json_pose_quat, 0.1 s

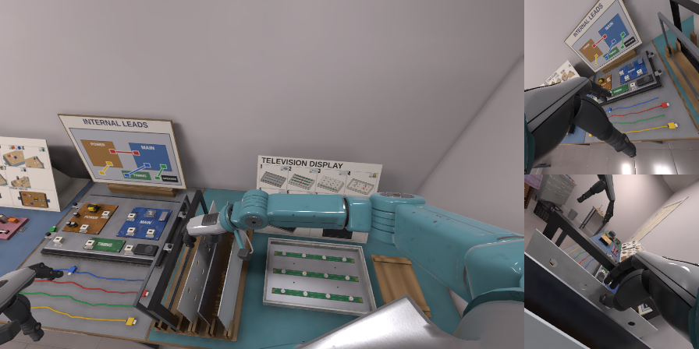R 425 34 201, 12 27 -96, 42 86 29, 20, tips 15 30 124, 24 64 125, 7 65 125. L 375 347 246, 0 0 -100, -100 0 0, 96, tips 15 12 123, 21 -106 124, 4 -106 125. Base. Head -20 45. Camera 96 -28 751, 67 -25 -70, -35 -94 0
{"right": {"position": [0.425, 0.034, 0.201], "rotation": [0.031, 0.222, 0.964, 0.145], "gripper": 0.020, "thumb": [0.015, 0.030, 0.124], "index": [0.024, 0.064, 0.125], "middle": [0.007, 0.065, 0.125]}, "left": {"position": [0.375, 0.347, 0.246], "rotation": [0.000, 0.707, -0.707, 0.000], "gripper": 0.096, "thumb": [0.015, 0.012, 0.123], "index": [0.021, -0.106, 0.124], "middle": [0.004, -0.106, 0.125]}, "base": [0.000, 0.000, 0.000], "head": [-0.352, 0.781]}

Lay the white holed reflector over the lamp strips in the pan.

{"right": {"position": [0.426, 0.035, 0.195], "rotation": [0.032, 0.222, 0.964, 0.145], "thumb": [0.015, 0.029, 0.124], "index": [0.024, 0.065, 0.125]}}
